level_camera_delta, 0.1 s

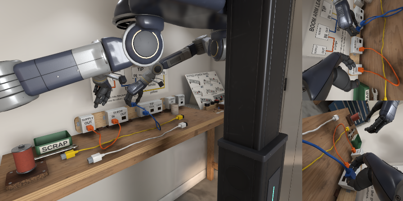R -116 215 934, -28 88 37, -80 0 -60, 25, tips 15 27 124, 24 67 125, 6 67 125, -10 43 56, -22 42 51. L -244 163 742, -45 89 9, -19 0 -98, 37, tips 15 -21 124, 24 -73 125, 6 -73 125, -10 -40 66, -21 -39 59. Base. Camera 1250, -1 21 98, 100 6 0

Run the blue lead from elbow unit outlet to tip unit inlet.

R484504490500497500485t501514497i499493498m500494498r500500500l500500500 L484497486500495501501t500500500m500500500r500500500l501500500 B500500500
